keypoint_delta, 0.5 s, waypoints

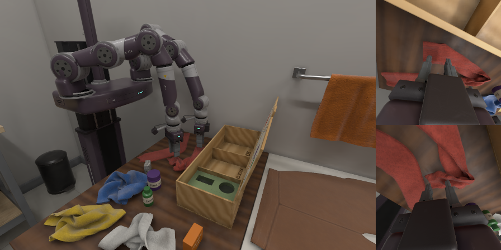R -68 476 740, 0 100 0, 53 0 -85, 35. L 64 476 825, 1 100 -1, -28 0 -96, 34. Base. Camera 532, 0 41 91, 100 1 0

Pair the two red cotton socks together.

R501534495 L501533499 B500500500
